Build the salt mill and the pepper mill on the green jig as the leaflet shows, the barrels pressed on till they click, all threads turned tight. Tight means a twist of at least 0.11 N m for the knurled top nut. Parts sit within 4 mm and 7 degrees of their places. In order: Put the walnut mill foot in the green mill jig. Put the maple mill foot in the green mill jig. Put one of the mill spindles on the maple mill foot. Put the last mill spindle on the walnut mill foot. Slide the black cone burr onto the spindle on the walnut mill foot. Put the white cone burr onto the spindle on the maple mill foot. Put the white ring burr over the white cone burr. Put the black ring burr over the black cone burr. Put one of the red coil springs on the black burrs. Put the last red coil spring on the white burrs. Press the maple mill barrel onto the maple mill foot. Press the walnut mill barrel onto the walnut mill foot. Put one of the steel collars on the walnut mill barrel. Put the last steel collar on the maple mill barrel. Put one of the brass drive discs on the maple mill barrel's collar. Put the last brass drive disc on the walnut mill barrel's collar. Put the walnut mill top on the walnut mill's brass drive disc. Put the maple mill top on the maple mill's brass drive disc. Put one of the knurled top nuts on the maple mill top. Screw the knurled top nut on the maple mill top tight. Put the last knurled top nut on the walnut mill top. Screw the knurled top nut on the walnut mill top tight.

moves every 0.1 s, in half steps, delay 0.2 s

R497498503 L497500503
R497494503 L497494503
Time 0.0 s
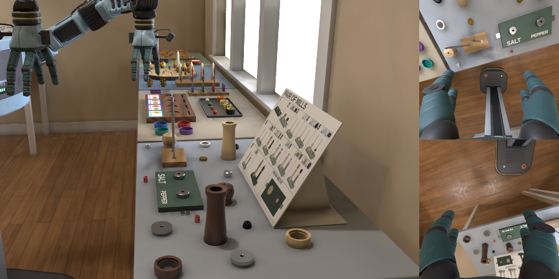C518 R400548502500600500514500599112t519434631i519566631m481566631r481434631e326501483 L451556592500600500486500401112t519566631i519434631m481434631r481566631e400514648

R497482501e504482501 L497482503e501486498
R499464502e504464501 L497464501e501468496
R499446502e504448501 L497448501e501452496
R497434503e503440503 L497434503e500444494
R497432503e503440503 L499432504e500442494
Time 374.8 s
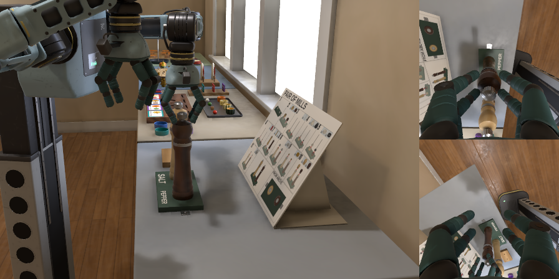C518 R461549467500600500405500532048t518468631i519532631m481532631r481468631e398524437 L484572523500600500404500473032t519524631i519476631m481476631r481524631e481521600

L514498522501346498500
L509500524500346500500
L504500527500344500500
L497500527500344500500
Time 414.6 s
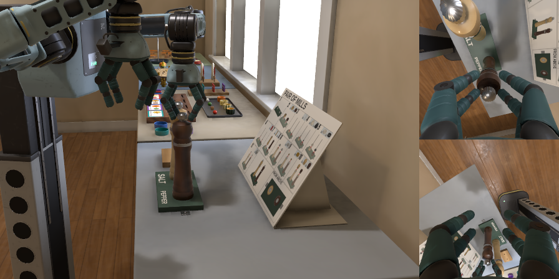C518 R460549468500600500405500532048t518468631i519532631m481532631r481468631e397524437 L484573532500600500598500482028t519522631i519478631m481477631r481522631e483520609

Lt500489496i500515494m500517494r500483494
Lt500480492i500528486m500530486r500470486
Lt500478489i500532480m500536479r500464479
Lt500486493i500521486m500535480r500465480
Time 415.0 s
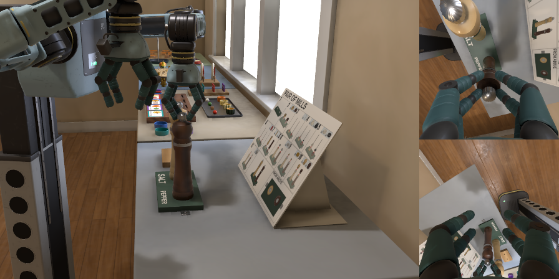C518 R461549468500600500405500532048t518468631i519532631m481532631r481468631e397524437 L484573532500600500598500482012t519515630i519487630m481482630r481518630e483520609

Lt500493496i500512492m500527486r500473486
Lt500499499i500503498m500518492r500482492
Lt500505502i500494502m500509497r500491497
Lt500509503i500488504m500503499r500497499
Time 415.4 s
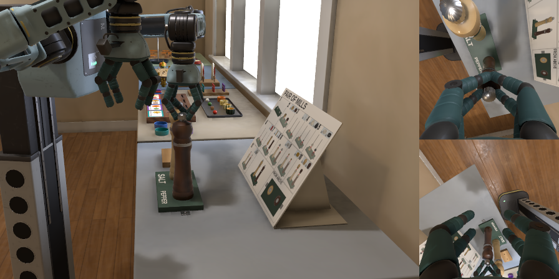C518 R461549468500600500405500532048t518468631i519532631m481532631r481468631e397524437 L484573532500600500598500482000t519507627i519497625m481483630r481517630e483520609

Li500490504
Lt500496499i500506498m500517494r500483494
Lt500484492i500523487m500530485r500470485
Lt500480490i500528482m500535480r500465480
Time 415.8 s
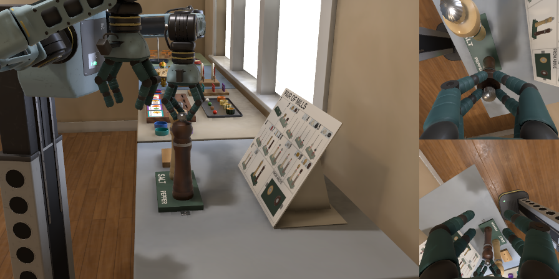C518 R460549468500600500405500532048t518468631i519532631m481532631r481468631e397524437 L484573532500600500598500482011t519515629i519488629m481482631r481518631e483520609

Li500520487
Lt500493497i500511494m500527486r500473486
Lt500499500i500502499m500519492r500482492
Lt500506502i500493503m500509497r500491497
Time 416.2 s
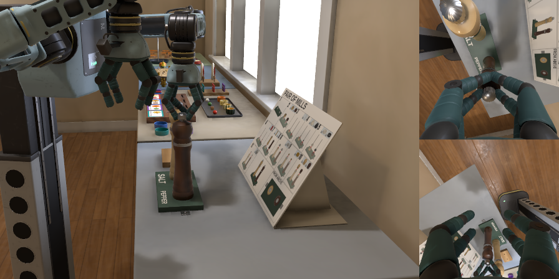C518 R460549468500600500405500532048t518468631i519532631m481532631r481468631e397524437 L484573532500600500598500482000t519508627i519497625m481483630r481517630e483520609

Lt500509503i500487504m500503499r500497499
Li500489504r500497499
Lt500496498i500505497m500517493r500483493
Lt500484493i500523488m500530485r500470485
Lt500480489i500529482m500535479r500465479
